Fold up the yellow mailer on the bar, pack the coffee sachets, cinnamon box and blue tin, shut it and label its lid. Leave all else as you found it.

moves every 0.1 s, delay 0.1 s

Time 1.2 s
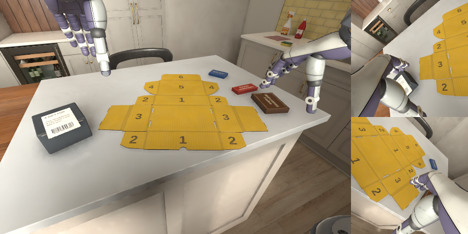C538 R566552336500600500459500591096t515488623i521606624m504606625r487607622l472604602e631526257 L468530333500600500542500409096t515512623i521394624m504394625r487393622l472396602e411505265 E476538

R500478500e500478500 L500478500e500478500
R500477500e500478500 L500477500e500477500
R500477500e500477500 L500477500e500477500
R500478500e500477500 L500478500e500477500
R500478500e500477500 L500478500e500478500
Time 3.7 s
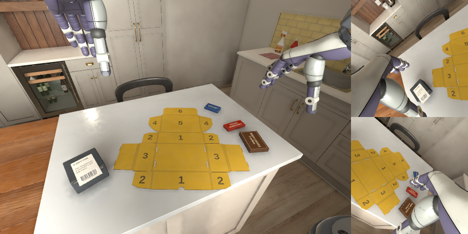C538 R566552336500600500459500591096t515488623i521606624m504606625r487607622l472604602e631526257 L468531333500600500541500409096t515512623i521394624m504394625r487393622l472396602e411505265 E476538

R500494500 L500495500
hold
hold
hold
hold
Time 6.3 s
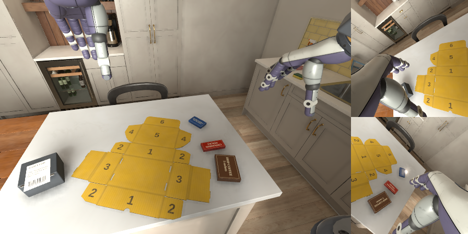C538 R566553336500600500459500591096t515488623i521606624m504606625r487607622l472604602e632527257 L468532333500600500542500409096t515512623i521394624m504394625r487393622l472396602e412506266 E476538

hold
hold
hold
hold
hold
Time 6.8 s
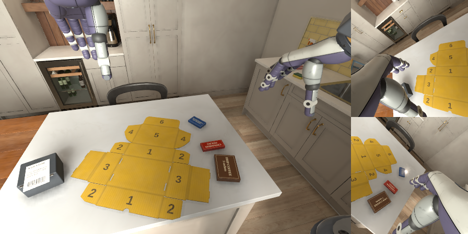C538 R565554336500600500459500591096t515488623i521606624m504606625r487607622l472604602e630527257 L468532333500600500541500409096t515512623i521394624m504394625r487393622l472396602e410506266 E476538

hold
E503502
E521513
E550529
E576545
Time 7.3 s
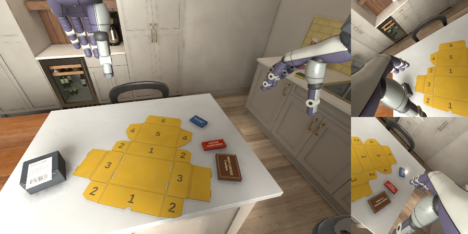C539 R568553335500600500461500592096t515488623i521606624m504606625r487607622l472604602e631526254 L470532334500600500539500408096t515512623i521394624m504394625r487393622l472396602e412506268 E477539

E586550
E572543
E544526
hold
hold
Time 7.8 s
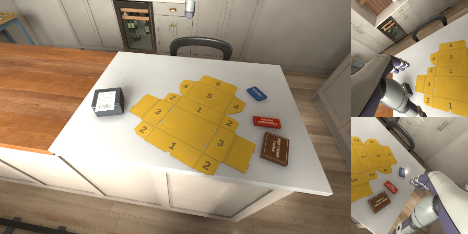C551 R601549306500600500497500600096t515488623i521606624m504606625r487607622l472604602e631523207 L510528340500600500503500400096t515512623i521394624m504394625r487393622l472396602e431502300 E499551

hold
hold
hold
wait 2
Li499500500m500513500r500505501
Li497500500m500539491r500528499l501515506
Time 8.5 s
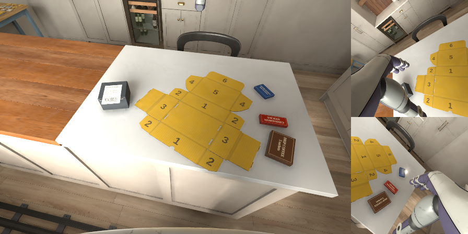C552 R603549304500600500500500600096t515488623i521606624m504606625r487607622l472604602e630522204 L512528340500600500501500400096t515512623i521394624m504394625r487393622l472396602e433502302 E500552

Li495500500m501556468r501560477l505546502
Li495500500m502545454r502558452l507562477
Lm502521461r505531448l506545454
Lr502506469l504516459
Ll501501481
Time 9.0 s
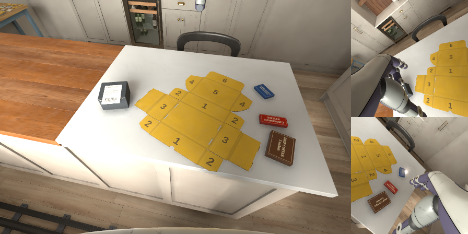C552 R603549304500600500500500600096t515488623i521606624m504606625r487607622l472604602e630522204 L512528340500600500501500400072t515512623i515395624m506456578r490460571l478462572e433502302 E500552

Lr500500498l501500497
Lr500500499l500500498
Ll500500498
hold
Ll500500498
hold
Ri499500500m500491500r500498500
Ri497500500m500470494r500475500l501490505
Ri495500500m501448474r501445484l504460505
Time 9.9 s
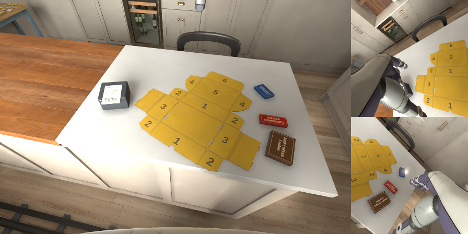C552 R603549304500600500500500600096t515488623i521606624m504604625r487606622l472604602e630522204 L512528340500600500501500400072t515512623i515395624m506456575r490460566l478461559e433502302 E500552

Ri495500500m502450454r502442458l507438483
Rm502472458r502464448l506450456
Rr501489463l503478457
Rr501499485l500498475
Rr501500496l500500494
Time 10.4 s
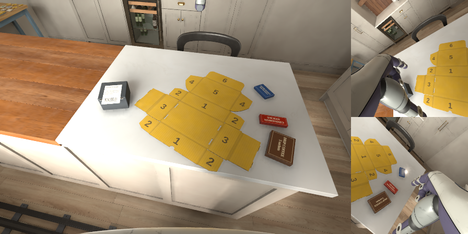C552 R603549304500600500500500600072t515488623i515605624m506544576r490540570l479538569e630522204 L512528340500600500501500400072t515512623i515395624m506456575r490460566l478461559e433502302 E500552

Rl501500498
Rr500500499l501500498
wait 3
L502502499499500499500
L504504497497501497500
L507506495494502495500e498503502
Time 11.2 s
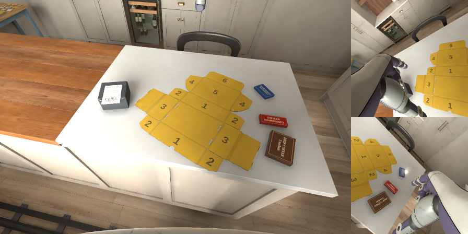C552 R603549304500600500500500600072t515488623i515605624m506544575r490540566l479538560e630522204 L513528340501600500501500400072t515512623i515395624m506456575r490460566l478461559e433502302 E500552

L510508493492502493500e497504503
L513509490490502490500e497506504
L516510487487503488500e496508505
L519510484484503485500e495510506
L521508481482502483500e494511507
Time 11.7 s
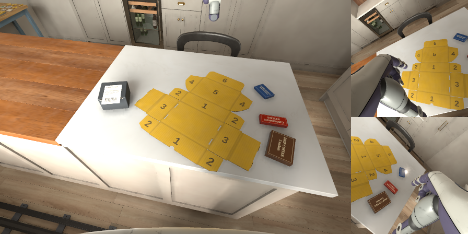C552 R603549304500600500500500600072t515488623i515605624m506544575r490540566l479538560e630522204 L519532335514598484496485401072t515512623i515395624m506456575r490460566l478461559e432504304 E500552

L523505478479501481500e494513508
L524501476476501479500e493515509
L525496474473500477500e492516509
L524489475471498476500e492517509
L523481476467497475500e492519509
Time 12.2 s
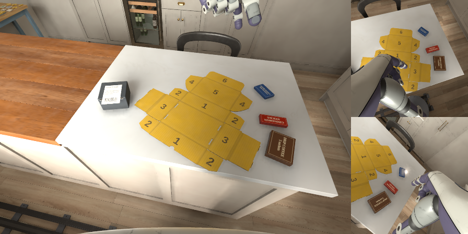C552 R603549304500600500500500600072t515488623i515605624m506544575r490540566l479538560e630522204 L532533323544575450483453414072t515512623i515395624m506456575r490460566l478461559e428511308 E500552

L521474480464495475500e492521509
L518466486461493474500e491522509
L513459494458492474500e490524509
L508455504455491475500e491525509
L502453517452489476500e488526507
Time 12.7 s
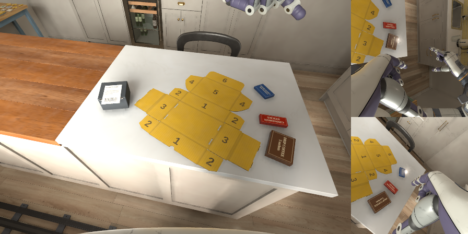C552 R603549304500600500500500600072t515488623i515605624m506544575r490540566l479538560e630522204 L543516313570508429460421453072t515512623i515395624m506456575r490460566l478461559e424521313 E500552

L496454530449488477500e488526506
L490458543446488478500e489528506
L484466555444488480500e489529505
L479477565443488482500e489529504
L475491572441488483500e489530503
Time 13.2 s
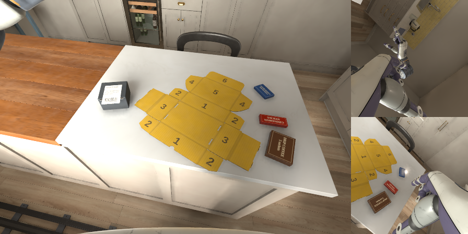C552 R603549304500600500500500600072t515488623i515605624m506544575r490540566l479538560e630522204 L541491331568431474432428514072t515512623i515395624m506456575r490460566l478461559e419534316 E500552

L471506576440489484500e487531501
L470522575439491486500e488530500
L471535569440494487500e491527500
L473545560442496488500
L475553552442497489500
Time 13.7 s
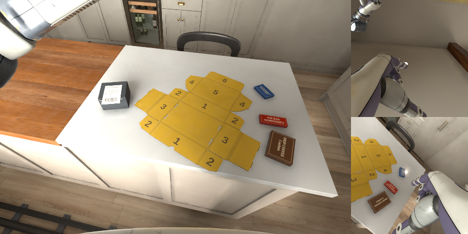C552 R603549304500600500500500600072t515488623i515605624m506544575r490540566l479538560e630522204 L526496371546436562414485549072t515512623i515395624m506456575r490460566l478461559e413547316 E500552

L477558541443499489500
L479562530445500490500e491523496
L480566521447500491500e491525495
L479571512447500493500e491527494
L475573505448500496500e487524491
